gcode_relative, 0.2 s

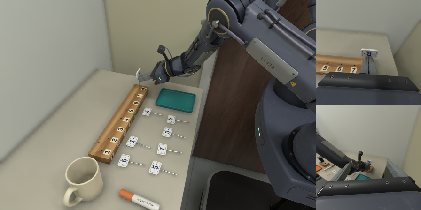R 409 -266 281, 82 55 -15, 55 -83 1, 110. L 636 -106 84, 86 6 -50, 7 -100 -1, 1. Camera 349 544 553, 23 -72 -66, -94 -34 3

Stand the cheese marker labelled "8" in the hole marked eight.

T2 G91 G1 X-0.4 Y-1.3 Z-2.3 A0.0 B0.0 C0.0 S0.0
